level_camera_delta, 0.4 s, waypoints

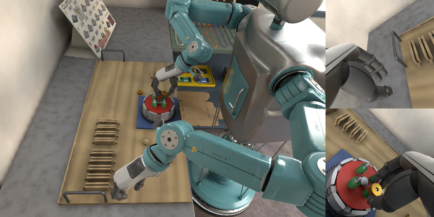R 53 591 659, 2 100 2, -100 1 7, 23, tips 15 28 124, 24 67 125, 6 66 125. L -40 581 256, 0 100 0, 89 0 45, 21, tips 15 -29 125, 23 -64 126, 7 -65 126. Base. Camera 1552, 6 72 69, 100 -8 0

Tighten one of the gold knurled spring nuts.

R500499498499470499501t500500500i500500500m500500500 L500500500500500500501t500500500m500501500 B500500500
